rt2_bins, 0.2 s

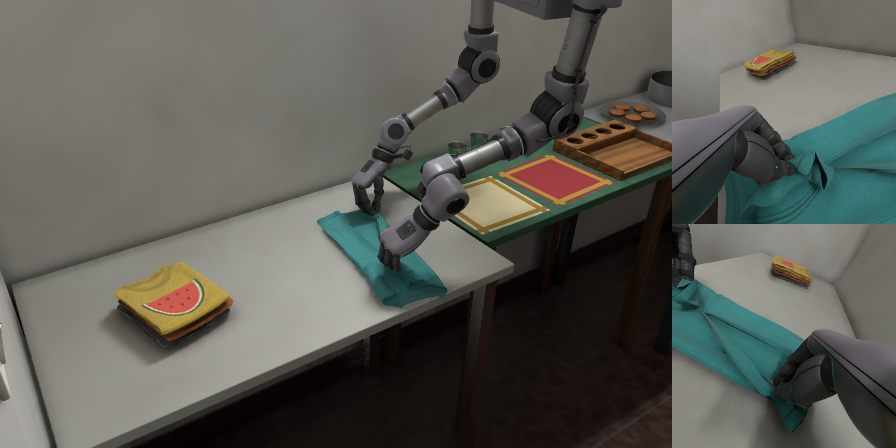R 372 -100 832, -7 23 -97, 99 13 -4, 0, tips 13 40 125, 21 51 126, 5 53 126, -11 47 122, -28 49 110. L 428 156 851, 0 -32 -95, -99 -10 4, 0, tips 13 -38 125, 21 -50 125, 5 -50 126, -11 -47 121, -28 -48 109. Base. Camera 926 1294 1703, -26 -81 -52, -95 32 -2

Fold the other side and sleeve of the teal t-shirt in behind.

0 128 128 128 128 128 128 255 128 128 128 128 128 128 128 128 128 128 128 128 128 128 128 129 128 127 128 128 128 255 128 128 128 128 128 128 128 128 128 128 128 128 128 128 128 128 128 128
